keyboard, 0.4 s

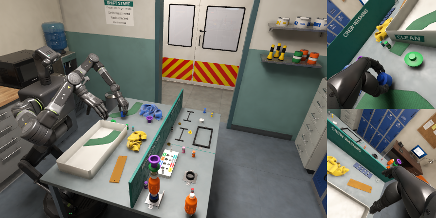R -352 617 983, 0 100 0, 97 0 -24, 96, tips 15 -12 123, 21 106 124, 4 106 125, -13 107 122, -28 104 102. L -330 948 1552, 0 100 0, -72 0 69, 35, tips 15 -21 124, 24 -70 125, 6 -72 126, -9 -40 61, -21 -39 55. Base. Camera 1009, 1 50 86, 100 -3 0

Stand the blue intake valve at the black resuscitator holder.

R> a1 L> r52 w1 x15 thumb 1 -2 -1 index -1 1 0 middle 0 1 -1 ring 0 -1 -2 little -1 -1 -2
